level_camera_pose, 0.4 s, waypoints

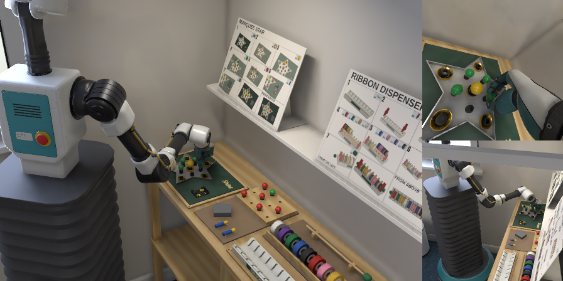R -29 1112 1772, 1 100 1, 10 -1 99, 14, tips 14 32 124, 23 60 125, 6 61 125, -10 43 57, -22 42 52. Base. Camera 1160, 1 49 87, 100 -1 0
R493778693501600501510499599014t500500500i500500500m500500500r500500500l500500500 B500500500

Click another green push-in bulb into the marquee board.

R493780692501600500510500599000t503526490i498490496m500489495r500501499
